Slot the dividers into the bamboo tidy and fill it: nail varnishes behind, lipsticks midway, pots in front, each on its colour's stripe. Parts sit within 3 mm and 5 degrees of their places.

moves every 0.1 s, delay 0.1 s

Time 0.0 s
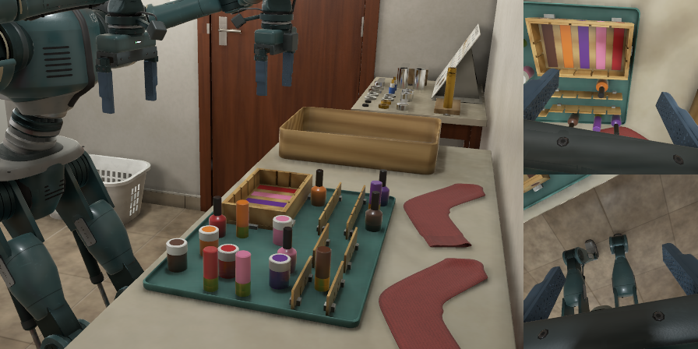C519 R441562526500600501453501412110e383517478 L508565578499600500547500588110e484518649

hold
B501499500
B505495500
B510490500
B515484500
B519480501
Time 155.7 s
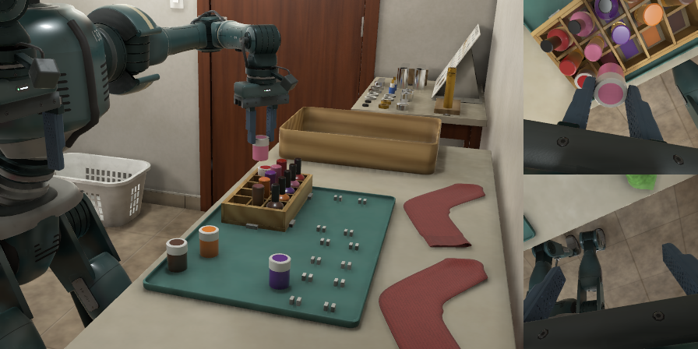C519 R428562425500600501454501411110e363531394 L500594574499600500411499454035e466541641

L500526501
L501520500
L501510500
L500503500
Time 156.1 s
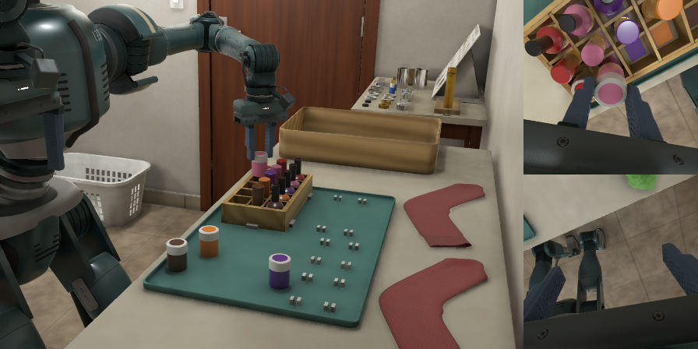C519 R428562425500600501454501411110e363531394 L500602574499600501411499455035e466541641

hold
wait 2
L500510500
L500519499
L500525500
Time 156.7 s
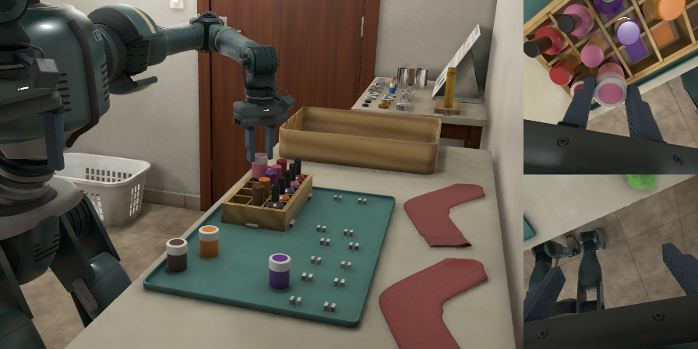C519 R428562425500600501454501411110e363531394 L499605574499600501411499455035e467541640

L500523500
L500516500
L500507500
L500502500
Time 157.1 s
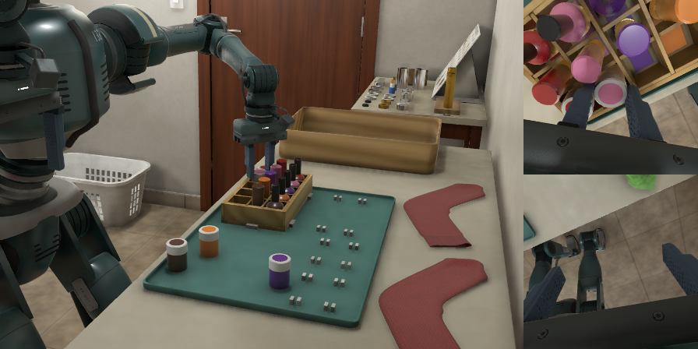C519 R428562425500600501454501411110e363531394 L499613574499600501411499455035e468542640

hold
hold
L500500500500500500510
L500500500500500500508
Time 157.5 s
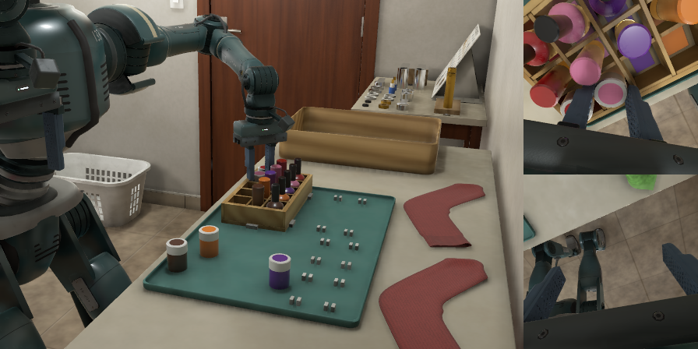C519 R428562425500600501454501411110e363531394 L499613574499600501411499455035e468542640

hold
hold
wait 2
L500493500
L500485500
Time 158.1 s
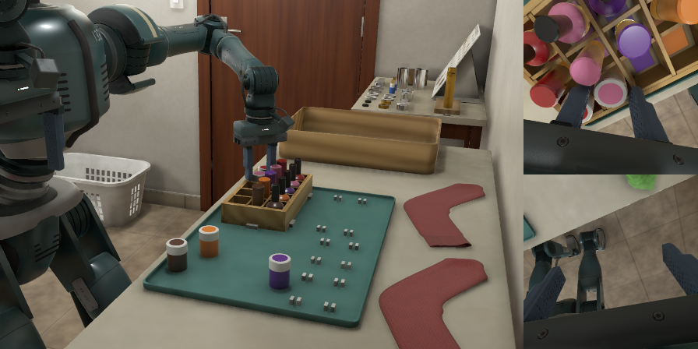C519 R428562425500600501454501411110e363531394 L499613574499600501411499455043e468542640

L500475500
L500470498500500500509
L501474489
L502483477
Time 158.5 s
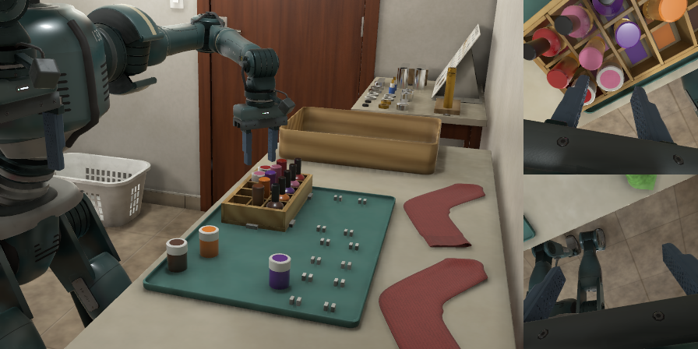C519 R428562425500600501454501411110e363531394 L500602572499600500411499455052e468541640

L504490462
Re499500500 L504494451e545504467
L504498446
L505500445500499500500
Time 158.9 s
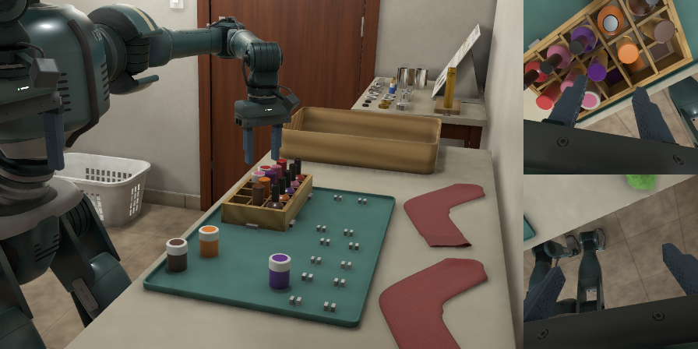C519 R428562425500600501454501411110e363530394 L501599557499600501411500455052e480543631

L505502445
L505503445
L504504446
L505504445
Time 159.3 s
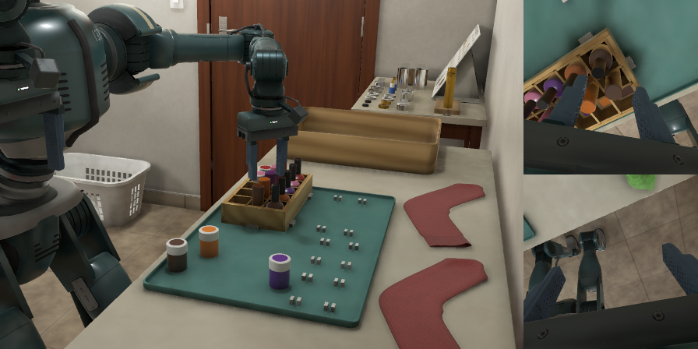C519 R428562425500600501454501411110e363530394 L503600531499600501411500454052e500546606

L505505445
L505506446
L504507446e511503447
L505507446499499500500e507502447
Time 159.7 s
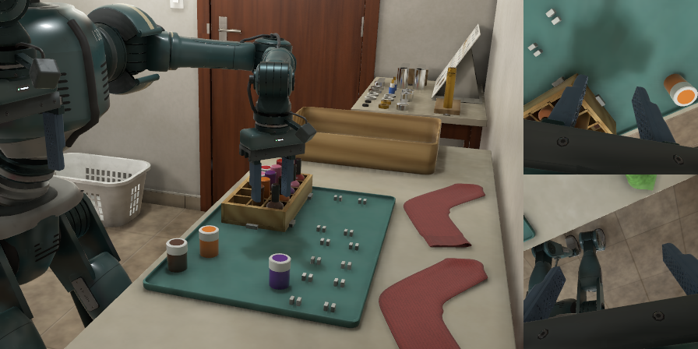C519 R428562425500600501454501411110e363530394 L506602509499600502411500454052e507548583

L505507446e503503447
L505509446e499504447
L505510448500500499500
L505511453
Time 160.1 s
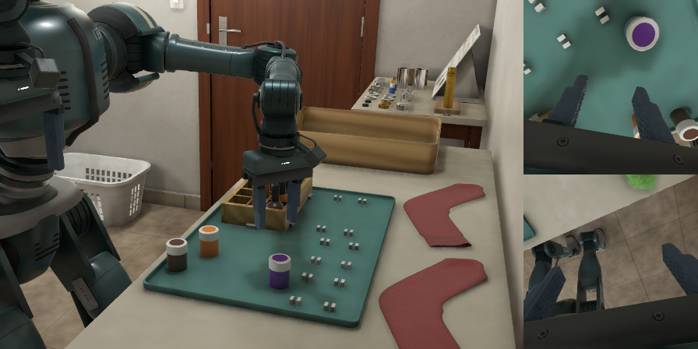C519 R428562425500600501454501411110e363530394 L507605489499600502412500453052e508549566

L503510466
L502509479
L502505491
hold
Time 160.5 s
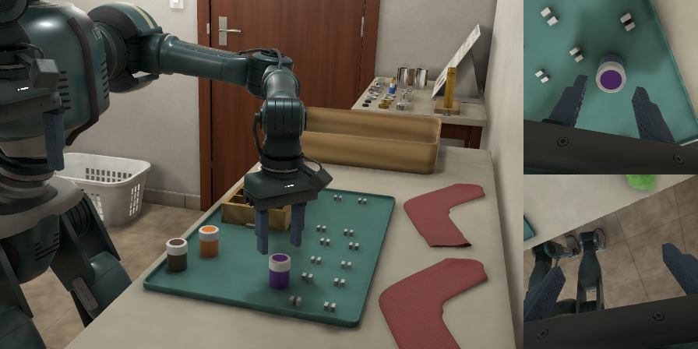C519 R428562425500600501454501411110e363530394 L508609476500600502412500453052e505551551

hold
hold
hold
L500505500
L500510501
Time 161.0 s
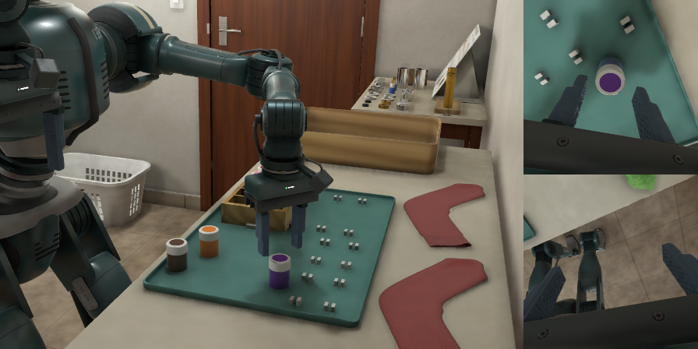C519 R428562425500600501454501411110e363530394 L509609476500600501412500453052e505551550

L500514501
L501515500500499500477
L500511500
L500506500
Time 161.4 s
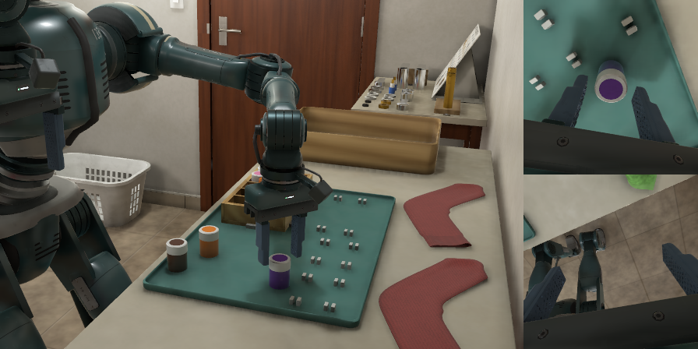C519 R428562425500600501454501411110e363530394 L509615476500600501412500452043e504554550

hold
hold
hold
L500494500
L500485501
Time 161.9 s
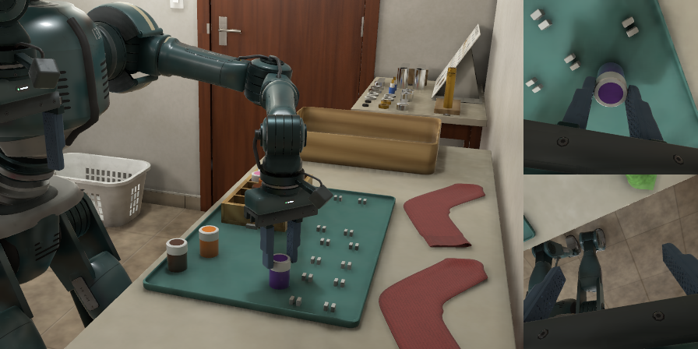C519 R428562425500600501454501411110e363530394 L509615476500600501412500452035e504554550

L500474502
L499467506
L497467521
L495470536500501501500
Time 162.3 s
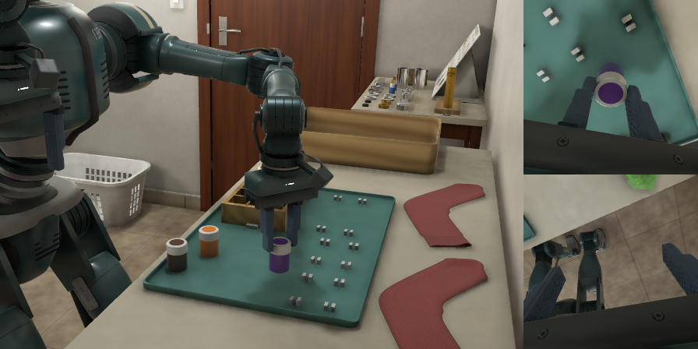C519 R428562425500600501454501411110e363530394 L508604478500600501412501452035e506548554

L494477548
L493482553
L492486555
L492487556
